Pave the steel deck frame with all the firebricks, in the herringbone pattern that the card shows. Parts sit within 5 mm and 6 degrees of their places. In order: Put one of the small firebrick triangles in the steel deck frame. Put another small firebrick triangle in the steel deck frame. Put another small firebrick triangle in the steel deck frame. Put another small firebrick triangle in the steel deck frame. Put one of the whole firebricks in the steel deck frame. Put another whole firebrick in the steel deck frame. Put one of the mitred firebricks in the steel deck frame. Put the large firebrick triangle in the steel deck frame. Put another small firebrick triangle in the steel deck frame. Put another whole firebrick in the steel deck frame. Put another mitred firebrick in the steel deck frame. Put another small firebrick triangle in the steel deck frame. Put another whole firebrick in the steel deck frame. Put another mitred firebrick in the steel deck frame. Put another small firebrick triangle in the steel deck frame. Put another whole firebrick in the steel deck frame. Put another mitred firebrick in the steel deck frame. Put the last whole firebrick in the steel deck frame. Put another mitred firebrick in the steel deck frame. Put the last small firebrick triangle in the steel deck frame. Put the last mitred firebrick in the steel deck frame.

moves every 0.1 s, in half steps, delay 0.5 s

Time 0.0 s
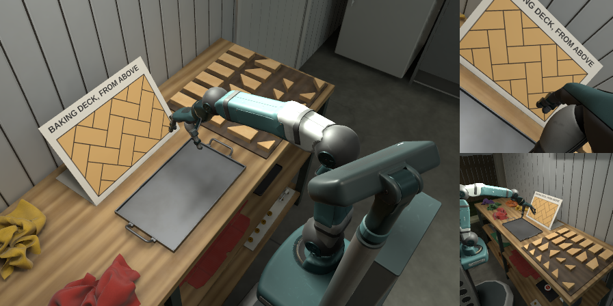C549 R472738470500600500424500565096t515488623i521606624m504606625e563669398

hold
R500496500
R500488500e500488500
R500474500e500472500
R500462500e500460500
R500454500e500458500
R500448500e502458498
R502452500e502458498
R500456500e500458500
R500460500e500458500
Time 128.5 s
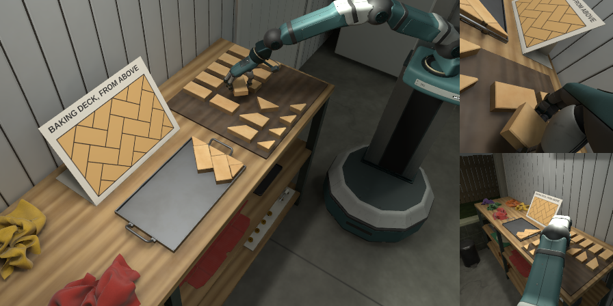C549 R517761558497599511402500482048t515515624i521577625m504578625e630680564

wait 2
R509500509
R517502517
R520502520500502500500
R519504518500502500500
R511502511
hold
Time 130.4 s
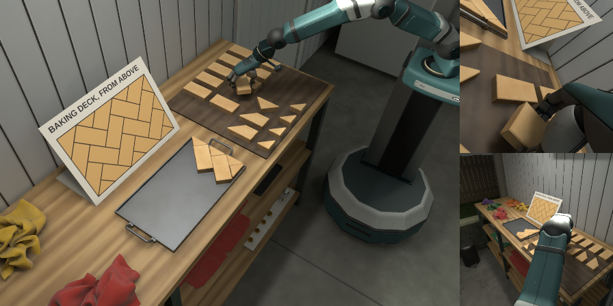C549 R520761560497599512401499483048t515515624i521577625m504578625e631676563

B567500500
B569500500
B569500500
B569500500
B567500500
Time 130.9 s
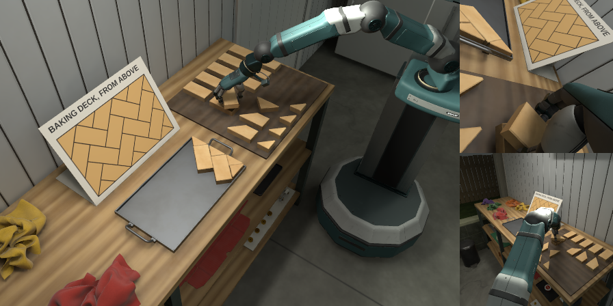C549 R506762538497599512401500483048t515515624i521577625m504578625e617676541

B563500500
B558500500
B551500500
B544500500
B536500500
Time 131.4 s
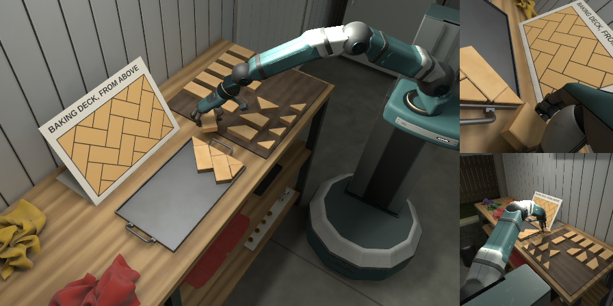C549 R486761507497599512401500483048t515515624i521577625m504578625e597676510

B527500500
B517500500
B508500500
hold
hold
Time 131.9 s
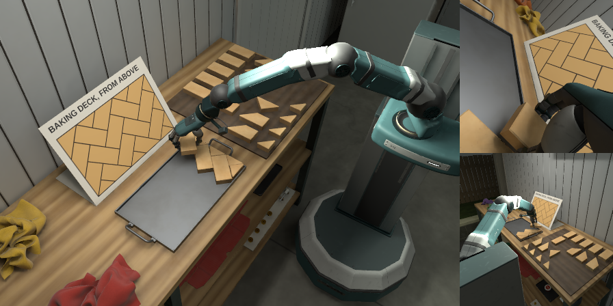C549 R470762482498599512401500483048t515515624i521577625m504578625e582676485

hold
hold
R500512498
R500526498
R500532500
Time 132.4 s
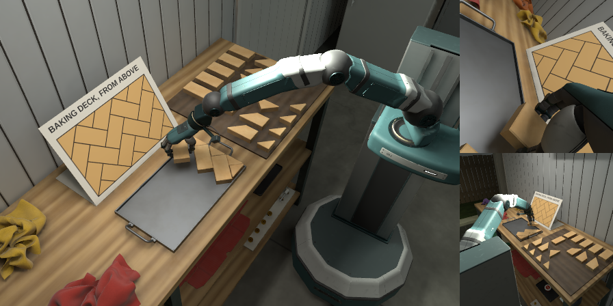C549 R466762475498599512401500483048t515515624i521577625m504578625e577676478

R500532500
R500528500
R500526500
R500522500
R500514500
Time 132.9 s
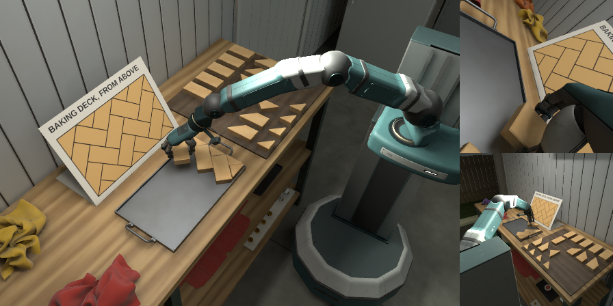C549 R466764475497599512401500483048t515515624i521577625m504578625e577677478

hold
hold
hold
hold
hold
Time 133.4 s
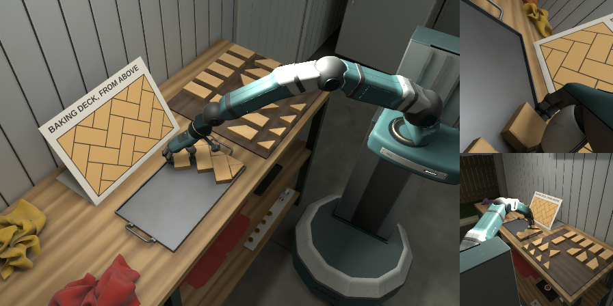C549 R466772475498599512401500483048t515515624i521577625m504578625e575681478

hold
R500498498
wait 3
R502500500t501510499i499494499m500496499
Rt499500500i500499500m500499500
Rt500498500i500502500m500502500
Rt500496500i500504500m500504500
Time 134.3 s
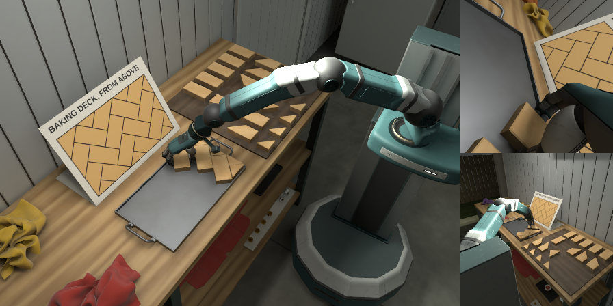C549 R466773474497599512401500483048t515515624i521577625m504578625e574682478

Ri500504500m500504500
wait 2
Ri500501500
R500492500
R500476500
R496464496
R491462485500498504500
R481470462498496506500
R469484439495496510500
R469502437495496512500t500501500
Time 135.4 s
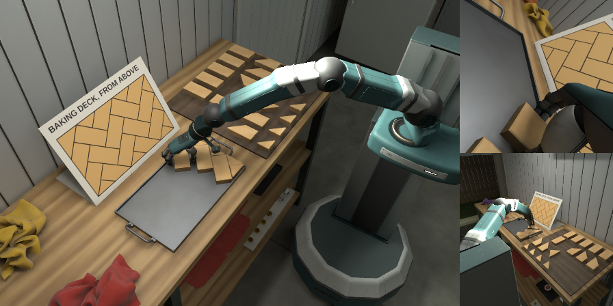C549 R466773474497599512401500483058t515510624i521583625m504583625e575681478

R478518456
R490526479498498504500
R494530496500500504500
R497524508
R497512518500502500500
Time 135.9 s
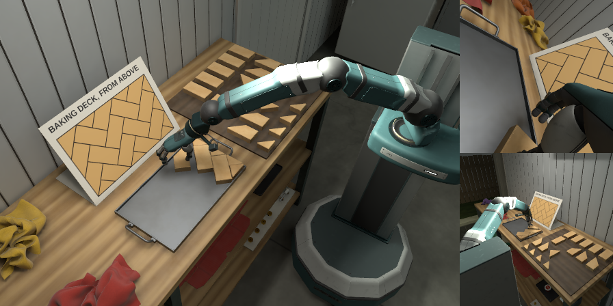C549 R462765467493599510402495481058t515510624i521583625m504583625e575681475

R498504524500504500500
R502500524500504500500
R508500523500504500500
R512500523t500499500
R512500523500502500500
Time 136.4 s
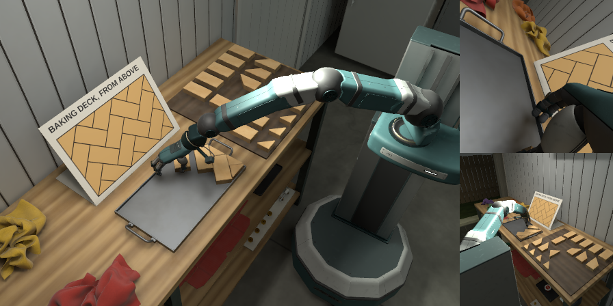C549 R458771462488599509403490480057t515511624i521583625m504583625e573687473

R512498521500504500500t499499500
R512498519
R509498515
R505500508t497499500
R502500504500500500500
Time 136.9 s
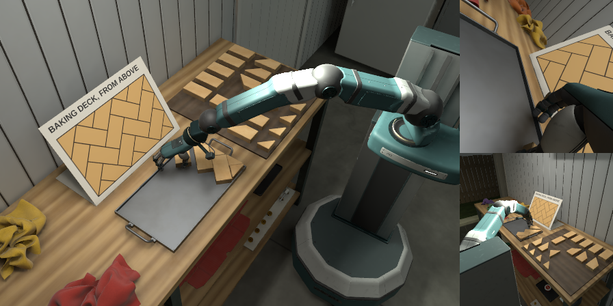C549 R459771468489599509402491483057t516511625i521583625m504583625e573685475

R500492500
R500480496t497500499
R500468502
R499460518500502500500
R495462532500504500500t498500500
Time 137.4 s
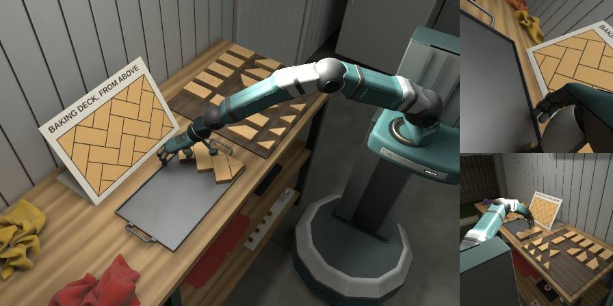C549 R462771472489599509402490485057t516510625i521583625m504583625e574682477

R495472538500506500500t501500500
R493484532
R497494516500502500500
hold
hold
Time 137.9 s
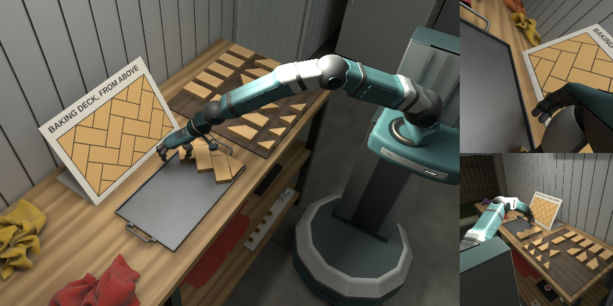C549 R462765474489599509401490486058t514510624i521583625m504583625e576679478

R516498501504496500500t501501500i500499500
R534498503510490501500
R558496505516482501500
R580496507522476502500
R596494508528472504500
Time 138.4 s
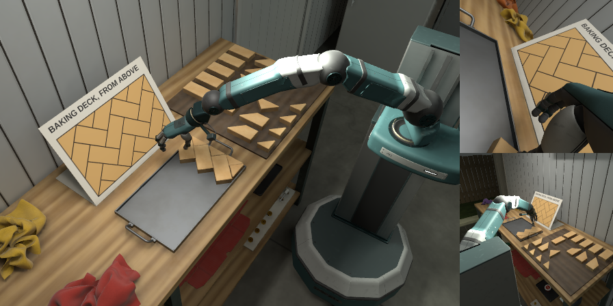C549 R461761480489599510401490489058t514510624i521583625m504583625e576678480

R603494511530470504500
R601496510530470502500
R590498509526474500500
R568498508520480500500
R544498506514488499500
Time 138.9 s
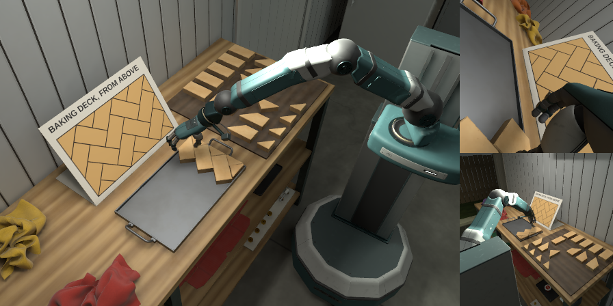C549 R472761481486597519403491476057t515511624i521582625m504583625e583666480

R522500504506494499500
hold
hold
R500500500500500500500
hold
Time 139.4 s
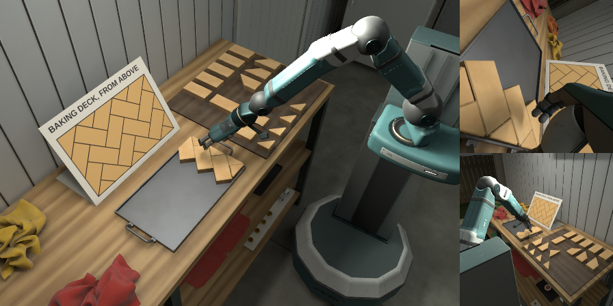C549 R496759483476589538413497452056t515511624i521582625m504583625e596650480

R500500500
hold
B494500500
B484500500
B471500500
B460500500
B451500501
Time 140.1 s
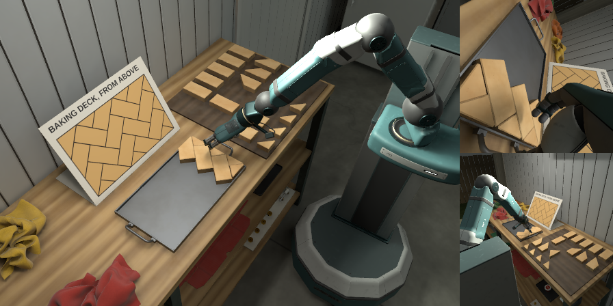C549 R499759484475588540414498449056t515511624i521582625m504583625e598649480

B444500501
B438500501
B435500500
B434500500
B435500500
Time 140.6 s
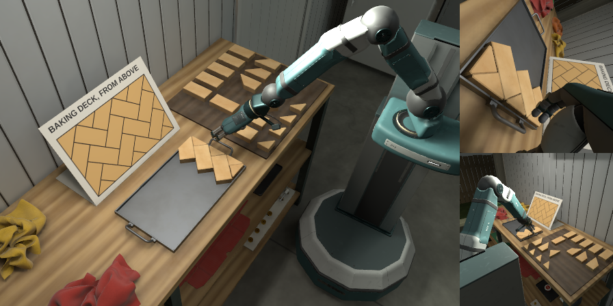C549 R506759496475588540414498449056t515511624i521582625m504583625e604649489

B438500501
B444500501
B452500500
B461500500
B472500500
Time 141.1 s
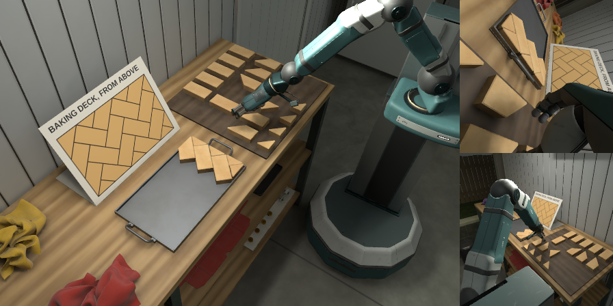C549 R524759524475588540414498449056t515511624i521582625m504583625e621649517

B484500500
hold
hold
hold
hold
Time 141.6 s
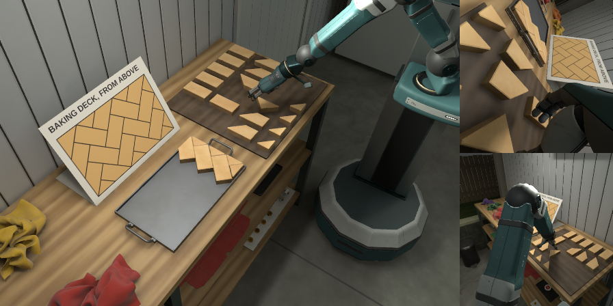C549 R538759546475588539414498449056t515511624i521582625m504583625e636649541

R507508493500498500500
R513520483500496500500
R516528481500496500500
R513532485
R509536491500498500500
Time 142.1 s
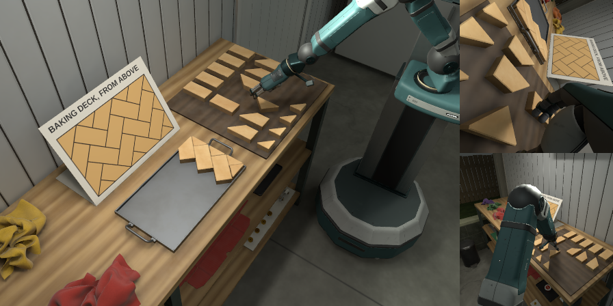C549 R539759548475588540414498449056t515511624i521582625m504583625e638649544

R502534494
R500532498
R500526500
R500516500
hold
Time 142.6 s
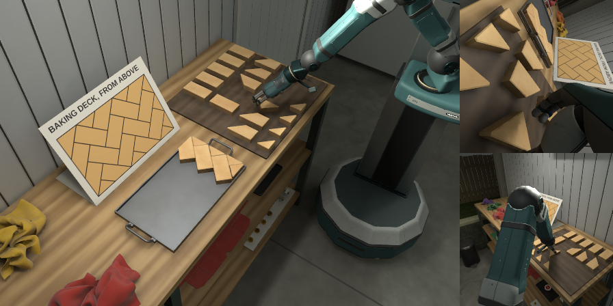C549 R542765544474588539415498447056t515511624i521582625m504583625e637650543

hold
hold
Rt500505500i500495500m500495500
hold
Rt500505500i500495500m500495500
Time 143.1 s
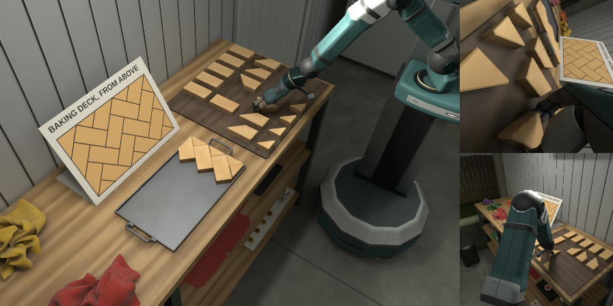C549 R542772544473588539416498447056t515511624i521582625m504583625e633654543

Rt500504500i500495500m500495500
Rt500504500i500495500m500495500
Rt500499500i500501500m500495500
Ri500501500m500495500
Rm500495500
Rm500495500
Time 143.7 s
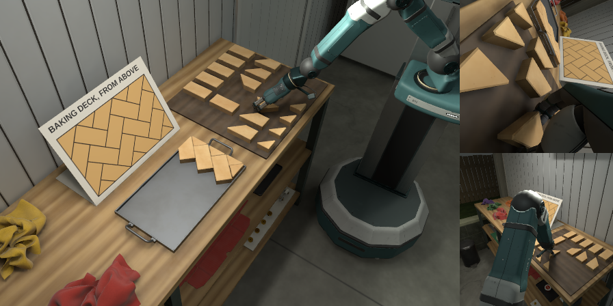C549 R542772544473588539416498447047t515516624i521577625m504577625e633654543

Rt500504500i500497500m500499500
Rt500511499i500494499m500498499
Rt501516498i500490498m500497498
R500496500t501516498m500495498
R500488500t501516497i499490498m500494498
